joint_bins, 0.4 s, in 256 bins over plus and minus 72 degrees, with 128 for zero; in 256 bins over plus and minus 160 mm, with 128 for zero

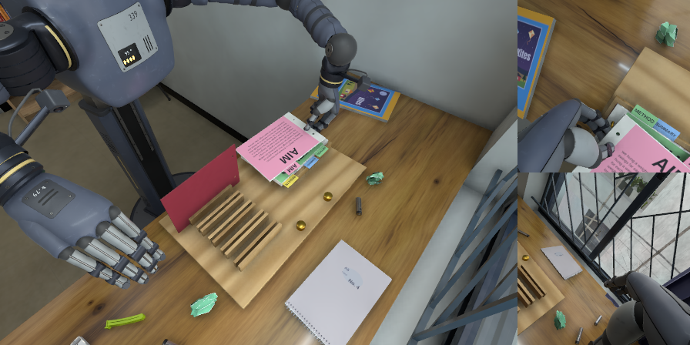R joints 83 94 -68 128 -105 61 -146, 460 -370 265, 18 1 -98, 98 8 18, 96, tips 15 -12 123, 21 106 124, 4 106 125, -13 107 122, -28 104 102. L joints 77 44 -85 87 90 -85 102, 528 177 72, -38 -61 -70, -35 -60 72, 7, tips 15 -36 124, 24 -58 125, 7 -57 126, -10 -41 65, -21 -40 59. Torso joints 705. Camera 714 -415 630, -33 53 -78, 87 50 -3

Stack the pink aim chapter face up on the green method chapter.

128 128 128 128 128 128 128 255 128 128 128 128 128 128 128 128 128 128 128 128 128 128 128 128 128 128 128 128 128 128 0 132 102 113 125 145 121 127 140 120 128 128 126 128 128 126 128
